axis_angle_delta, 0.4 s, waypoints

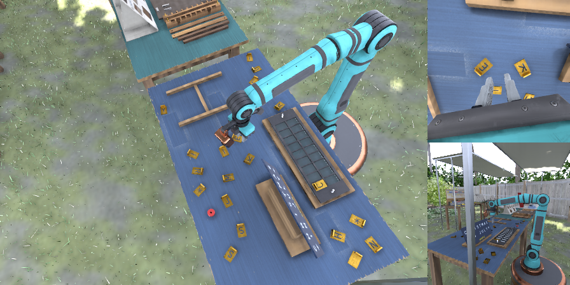R 546 -91 940, 0 0 -100, -4 100 0, 24. Base. Camera 904 352 1918, -22 -44 -87, -80 60 -10

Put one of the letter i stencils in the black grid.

position: 7.6 -5.1 -3.8; rotation: -0.03 0.00 -1.00 16.3
